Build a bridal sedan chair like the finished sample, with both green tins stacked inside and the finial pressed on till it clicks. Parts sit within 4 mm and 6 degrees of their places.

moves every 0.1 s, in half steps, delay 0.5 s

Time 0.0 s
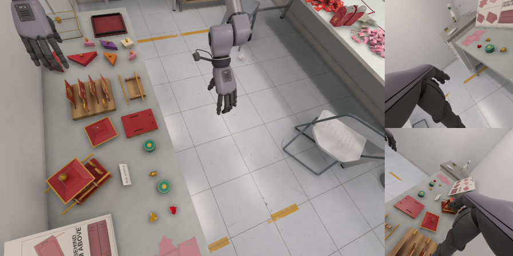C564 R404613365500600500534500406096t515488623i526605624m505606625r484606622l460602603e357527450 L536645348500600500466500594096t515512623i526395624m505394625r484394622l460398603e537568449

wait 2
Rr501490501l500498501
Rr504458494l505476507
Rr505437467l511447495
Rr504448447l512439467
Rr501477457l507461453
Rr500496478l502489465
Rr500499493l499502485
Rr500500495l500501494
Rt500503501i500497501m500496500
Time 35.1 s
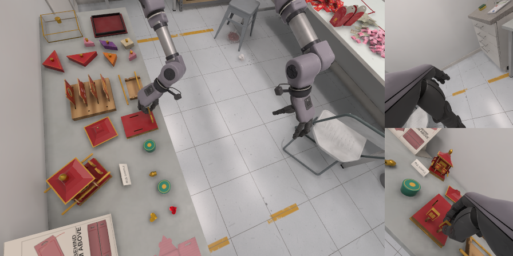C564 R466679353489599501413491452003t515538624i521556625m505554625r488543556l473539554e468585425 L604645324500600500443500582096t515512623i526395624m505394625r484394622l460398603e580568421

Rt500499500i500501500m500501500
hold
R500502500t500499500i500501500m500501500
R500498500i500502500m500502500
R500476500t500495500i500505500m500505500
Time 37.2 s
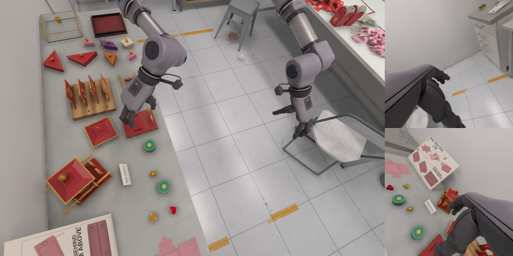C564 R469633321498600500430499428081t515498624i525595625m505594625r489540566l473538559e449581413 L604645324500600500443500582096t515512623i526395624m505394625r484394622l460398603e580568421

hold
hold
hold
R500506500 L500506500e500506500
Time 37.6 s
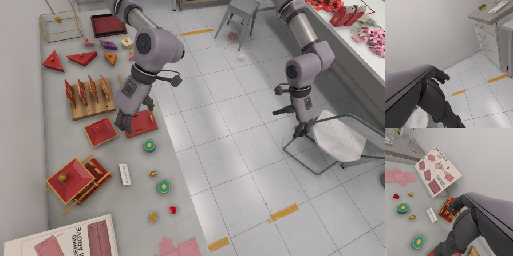C564 R469625314500600500435500424082t515498624i525595625m505595625r489540566l473538559e443578404 L604645324500600500443500582096t515512623i526395624m505394625r484394622l460398603e580568421

R500518500e500516500 L500516500e500516500
R501528502e500528500 L500528500e500528500
R501538502e500538500 L500538500e500538500
R500548500e502544499 L500548500e503542497
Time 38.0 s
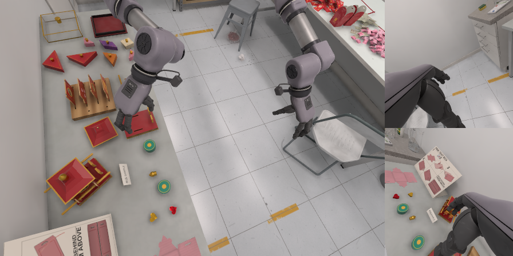C564 R469625314500600500435500424082t515498624i525595625m505595625r489540566l473538559e443578404 L604645324500600500443500582096t515512623i526395624m505394625r484394622l460398603e580568421

R500552500e504546501 L500552500e505540496
R500550500e503544501 L500550500e505540496
R500544500e500540500 L500544500e502540499
R500542500e500542500 L500542500e500540500
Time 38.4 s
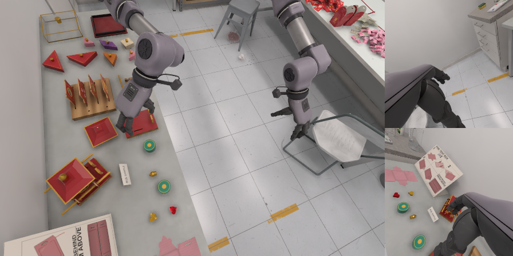C564 R469630314500600500435500424082t515498624i525595625m505595625r489540566l473538559e443582404 L604649324500600500443500582096t515512623i526395624m505394625r484394622l460398603e580571421

R500540500e499542498 L500540500e499544503
R500538500e499542498 L500540500e498544501
R500542500e499542498 L500542500e500542500
R500544500e500542500 L500544500e502542499
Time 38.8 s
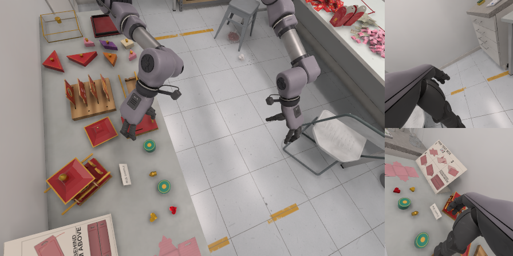C564 R469641314500600500435500424082t515498624i525595625m505595625r489540566l473538559e444591405 L604660324500600500443500582096t515512623i526395624m505394625r484394622l460398603e581580420

R500542500e500542500 L500542500e500542500
R500540500e499542498 L500540500e500542500
R500540500e499542498 L500540500e498542501
R500540500e499540498 L500540500e500542500
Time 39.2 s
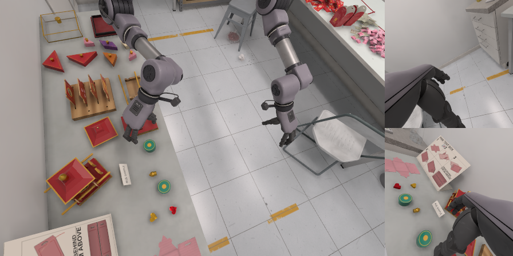C564 R469651314500600500435500424082t515498624i525595625m505595625r489540566l473538559e444602405 L604670324500600500443500582096t515512623i526395624m505394625r484394622l460398603e581591420

R500540500e499542498 L500540500e500542500
R500542500e500542500 L500542500e500542500
R500540500e500542500 L500540500e500542500
R500536500e497540499 L500536500e497544503
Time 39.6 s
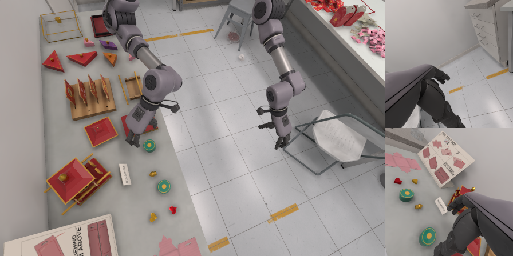C564 R469659314500600500435500424082t515498624i525595625m505595625r489540566l473538559e444609405 L604678324500600500443500582096t515512623i526395624m505394625r484394622l460398603e581598420

R500524500e494536496 L500524500e494544506
R500514500e497520497 L500514500e495528504
hold
hold
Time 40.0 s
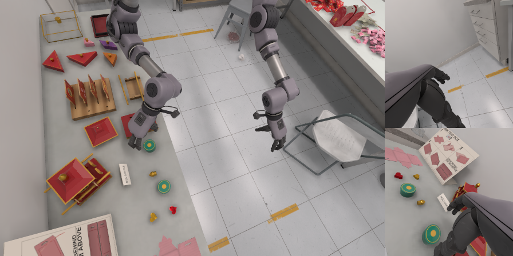C564 R469669314500600500435500424082t515498624i525595625m505595625r489540566l473538559e444620405 L604688324500600500443500582096t515512623i526395624m505394625r484394622l460398603e581609420

R502514499
R502528499
R502532499502500499500
R501526497
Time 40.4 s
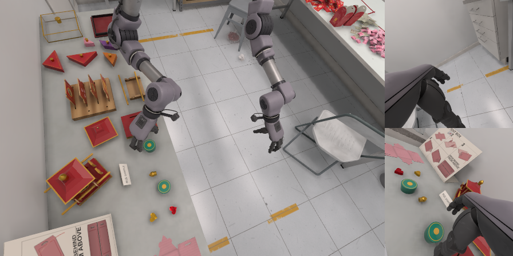C564 R469672314500600500435500424082t515498624i525595625m505595625r489540566l473538559e443625404 L604691324500600500443500582096t515512623i526395624m505394625r484394622l460398603e580615421

R501516497
hold
R501502502
hold
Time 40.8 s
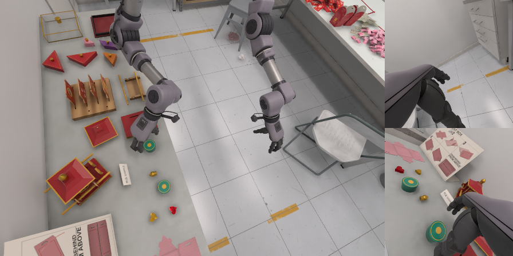C564 R469676314500600500435500424082t515498624i525595625m505595625r489540566l473538559e445626405 L604691324500600500443500582096t515512623i526395624m505394625r484394622l460398603e580615421

R500504500t500502500i500497500m500498500
R500524500t500505500i499493500m500495500
R500546500t500509500i499491500m500492500
R500554500t500510500i499490500m500490500
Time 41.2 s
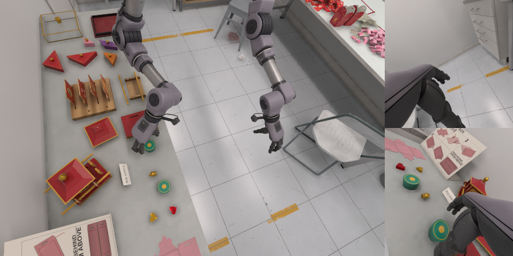C564 R470678313500600500435500424082t515498624i525595625m505595625r489540566l473538559e447627405 L604691324500600500443500582096t515512623i526395624m505394625r484394622l460398603e580615421

R502544499t500511500i499489500m500489500
R500526500t500510500i499494500m500494500
R500510500t500504500i500495500m500495500
Rt500503500m500496500
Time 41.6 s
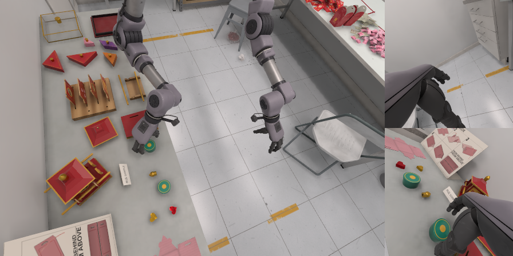C564 R469683313500600501435501424072t515503624i524589625m505590625r489540566l473538559e448628406 L604691324500600500443500582096t515512623i526395624m505394625r484394622l460398603e580615421

Rm500498500
Rt501513499i500494500m500494499r500500498l500500499 L500500500
Rt502523495i499489498m500489497r500500497l500500497
Rt502527494i499486498m500487496
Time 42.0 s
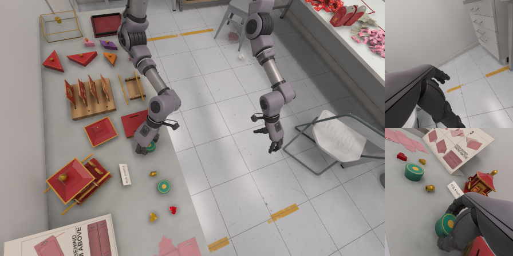C564 R470690313500600500435500424051t515514624i523579625m505581625r489540566l473538559e451629406 L604691324500600500443500582096t515512623i526395624m505394625r484394622l460398603e580615421

Rt501520496i499489498m500490497r500500497
Rt501516497i499490499m500491498r500500497l500500498
R499496503t501512498i499493499m500493499l500500498
R490480514t501509499i500494499m500494499r500500497l500500498
R478462530t501507499i500496499m500496499l500501498
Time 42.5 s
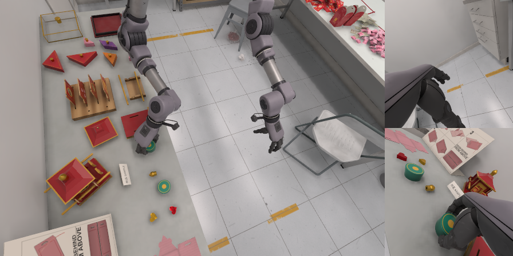C564 R470690313500600500435500424046t515517624i523577625m505578625r489540564l473538557e451629406 L604691324500600500443500582096t515512623i526395624m505394625r484394622l460398603e580615421

R461462555t501505500i500496500m500497500r500501498l500501498
R449472577t500505500i500497500
R441486590t500504500i500498500r500501500l500500501
R442494588m500498500r500500502
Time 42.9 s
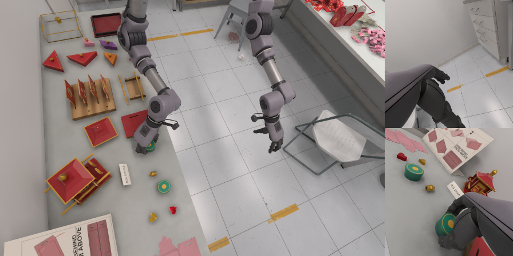C564 R469688315500600500435500424046t515516624i523576625m505578625r489540560l473538555e449628407 L604691324500600500443500582096t515512623i526395624m505394625r484394622l460398603e580615421

R454500572t500504500r500500503l500500502
R466500553t500503500l500500502
R483500526i500499500r500500502
R494500508r500500502l500499502
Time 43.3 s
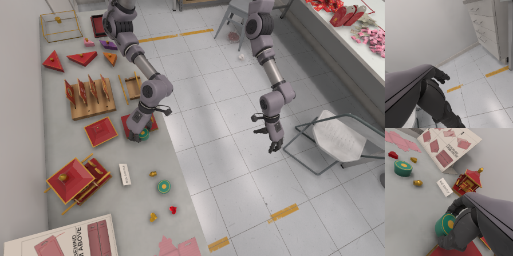C564 R459682330500600500435500424048t515515625i523576625m505578626r488541558l473539553e433619418 L604691324500600500443500582096t515512623i526395624m505394625r484394622l460398603e580615421

Rm500499499
Rt501507499i500497500m500497499
R499502498t501508499i500496500r500500499l500501499
R499510498503500503500t501507499r500500498l500501498
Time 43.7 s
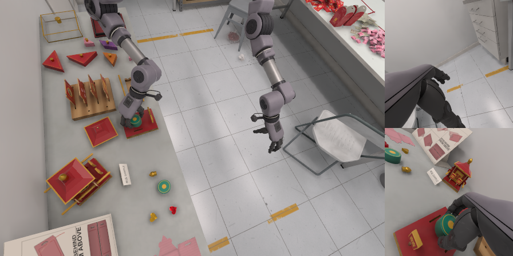C564 R452681341500600500435500424048t515514625i523577625m505578626r489541561l473539556e423610426 L604692324500600500443500582096t515512623i526395624m505394625r484394622l460398603e580615421

R499518498t500505499i500497499
R501518497503500503500t500504500
R499516498t500504500i500498500m500498500
Rt500506500m500497500l500500501
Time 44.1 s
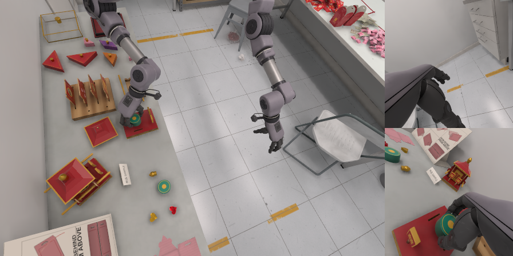C564 R451682341500600500435500424047t515515625i523577626m505578625r489541563l473538557e423610426 L604691324500600500443500582096t515512623i526395624m505394625r484394622l460398603e580615421

R500504500t501508499i500497500m500497499l500499500
Rt501506499r500500499l500500499
Rt500505499l500500499
Rt500503500i500498500m500498500
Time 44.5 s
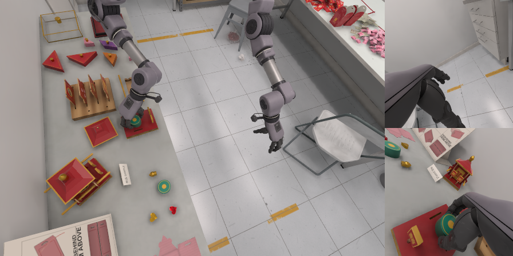C564 R451685341498600503435501424048t515514624i523576625m505578625r489541561l473539555e425612426 L604692324500600500443500582096t515512623i526395624m505394625r484394622l460398603e580615421

Rt500501500i500499500m500499500r500500501l500500501
R500498500t500500501i500501500m500501500r500500501
Rt500499500
Ri500501500m500501500
Rt500499500i500502500m500501500
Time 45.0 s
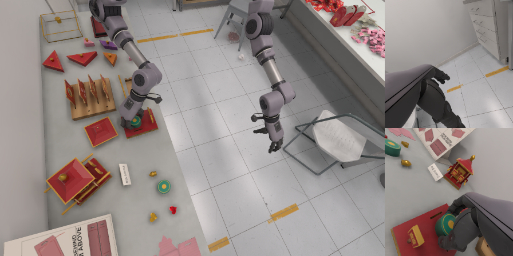C564 R451686341498600503435501424048t515514624i523577626m505578625r488541560l473538555e426613426 L604691324500600500443500582096t515512623i526395624m505394625r484394622l460398603e580615421

R500494500t500497500i500503500m500503500
R502472499t500494500i501508500m500507500r500500501l500499501
R505452490t500492500i501510500m500509500r500499503l500499503
R521452455t500490500i501511500m500511500r500499504
R540466422t501490500i501510500m500510500l500500503
R553482403499500498500r500500502
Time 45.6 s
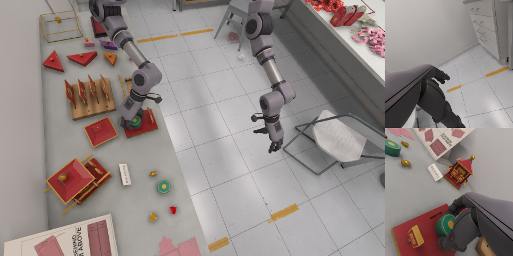C564 R451686341498600503435501424051t514513625i523578626m505579625r489541561l473538555e426613425 L604691324500600500443500582096t515512623i526395624m505394625r484394622l460398603e580615421

R554492401
R554498399r500500501
R553500397498500501500
R554500399
